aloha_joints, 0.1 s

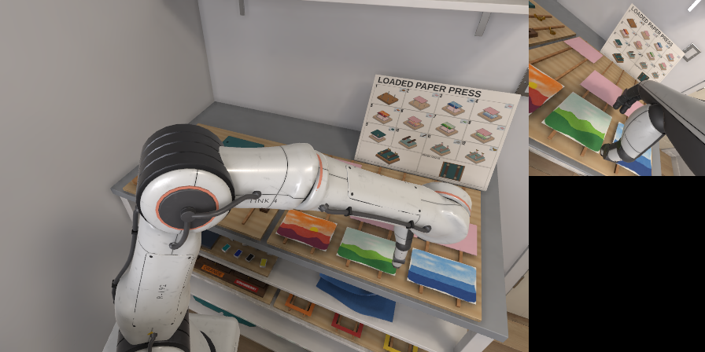R joints 71 14 105 30 51 -92, 360 -498 81, 1 0 -100, 94 -34 1, 89, tips 21 11 177, 34 121 178, 9 122 178, -14 57 93, -30 56 85. Torso joints 444. Base. Camera -159 -250 742, 75 12 -66, 11 -99 -5
[1.235, 0.245, 1.836, 0.517, 0.894, -1.603, 0.66, 0.021, 0.011, 0.177, 0.034, 0.121, 0.178, 0.009, 0.122, 0.178, -0.014, 0.057, 0.093, -0.030, 0.056, 0.085, 0.444, 0.000, 0.000, 0.000]

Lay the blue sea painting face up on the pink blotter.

[1.296, 0.354, 1.701, 0.488, 0.951, -1.650, 0.66, 0.021, 0.010, 0.177, 0.034, 0.122, 0.178, 0.009, 0.121, 0.178, -0.014, 0.057, 0.093, -0.030, 0.056, 0.084, 0.444, 0.000, 0.000, 0.000]
